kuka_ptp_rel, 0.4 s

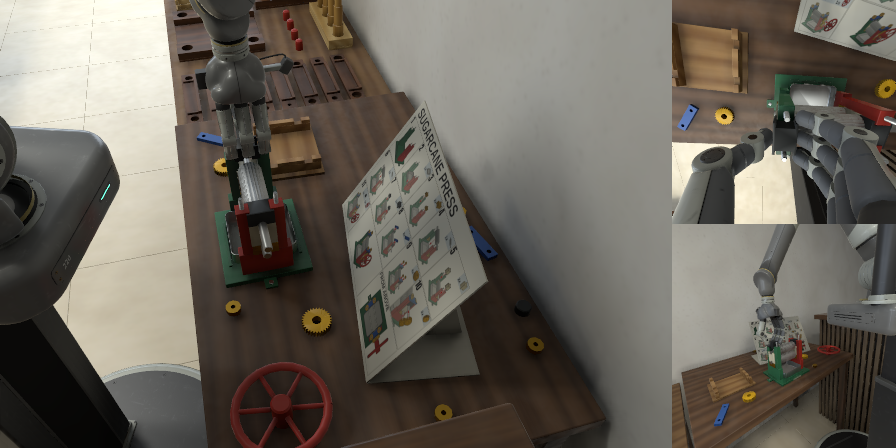R joints -66 26 -8 123 -6 37 115, 291 373 206, 1 -3 -100, 35 -94 3, 29, tips 0 -26 176, 30 23 177, 0 26 178, -30 24 178. Torso joints 884. Base. Camera 532 -427 845, -6 68 -73, 100 9 0

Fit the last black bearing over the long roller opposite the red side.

PTP_REL {A1 0.07, A2 0.48, A3 0.07, A4 -0.06, A5 0.24, A6 -0.48, A7 0.04}
GRIP(13.2)
SET_index({index_x 0.0, index_y 1.3, index_z 0.2})
